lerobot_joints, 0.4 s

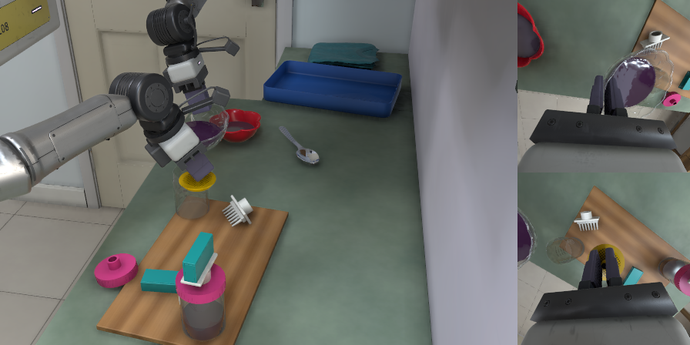R joints 55 54 -68 121 -123 67 25, 486 -191 179, 38 31 -87, 64 -77 0, 10. L joints 91 26 -112 124 59 -72 -69, 421 55 175, 31 -7 -95, 8 -99 9, 7. Torso joints 392. Base. Camera 745 -1005 690, -16 84 -53, 98 18 -1
{"right_j1.pos": 54.8, "right_j2.pos": 54.4, "right_j3.pos": -68.2, "right_j4.pos": 121.5, "right_j5.pos": -123.1, "right_j6.pos": 66.5, "right_j7.pos": 25.0, "right_grip.pos": 11, "left_j1.pos": 91.4, "left_j2.pos": 26.2, "left_j3.pos": -111.8, "left_j4.pos": 124.2, "left_j5.pos": 59.3, "left_j6.pos": -72.1, "left_j7.pos": -68.9, "left_grip.pos": 8, "t1.pos": 391.6, "forward.pos": 0.0, "left.pos": 0.0, "turn_left.pos": 0.0}

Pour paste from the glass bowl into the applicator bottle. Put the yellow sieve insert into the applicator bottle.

{"right_j1.pos": 54.7, "right_j2.pos": 54.3, "right_j3.pos": -68.2, "right_j4.pos": 121.3, "right_j5.pos": -123.3, "right_j6.pos": 66.3, "right_j7.pos": 25.0, "right_grip.pos": 0, "left_j1.pos": 95.1, "left_j2.pos": 13.5, "left_j3.pos": -112.6, "left_j4.pos": 116.1, "left_j5.pos": 71.0, "left_j6.pos": -83.1, "left_j7.pos": -70.9, "left_grip.pos": 0, "t1.pos": 393.3, "forward.pos": 0.2, "left.pos": 0.0, "turn_left.pos": 0.0}
